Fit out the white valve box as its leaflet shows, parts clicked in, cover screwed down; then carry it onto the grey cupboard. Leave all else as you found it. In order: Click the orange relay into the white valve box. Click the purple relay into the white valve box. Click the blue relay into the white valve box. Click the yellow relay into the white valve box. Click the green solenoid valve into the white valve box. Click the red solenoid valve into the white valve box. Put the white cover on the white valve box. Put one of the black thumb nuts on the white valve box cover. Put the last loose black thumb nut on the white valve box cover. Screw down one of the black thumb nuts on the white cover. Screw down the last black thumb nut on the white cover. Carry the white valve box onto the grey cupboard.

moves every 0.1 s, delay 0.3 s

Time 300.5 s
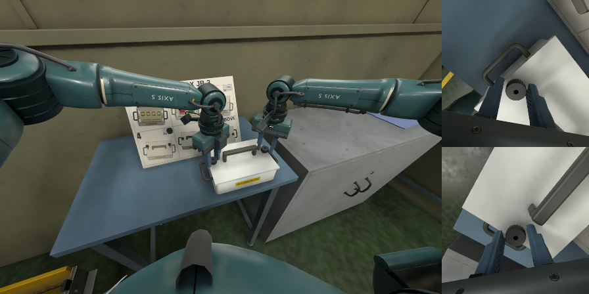C541 R541594348499600499405499531033e602530304 L496594334500600500556500583033e432519299 E493541

R500500501500487500500
hold
R500500500500500500483 L500500500500500500483
hold
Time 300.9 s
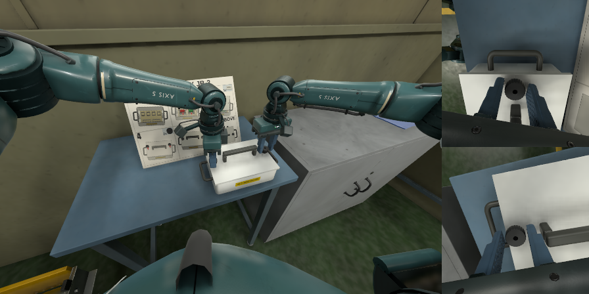C541 R542594348499600499408498462033e602531304 L496594334500600500489500599033e434516298 E493541

hold
hold
hold
hold
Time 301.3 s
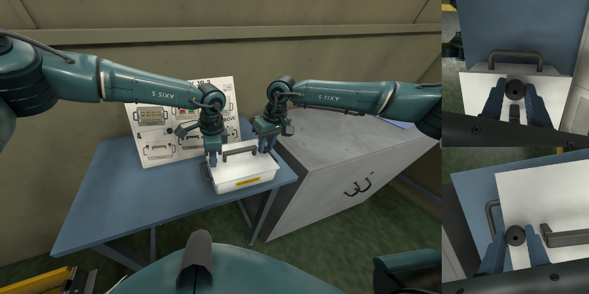C541 R542594348499600499408498461028e602531304 L496595334500600500488500599027e434516298 E493541

R500500500500523500500e500495499 L500500500500523500500
R500500500500546500500 L500500500500546500500
R500500500500556500500 L500500500500556500500
R500500500500556500500 L500500500500556500500
R500500500500556500500e500495499 L500500500500556501500
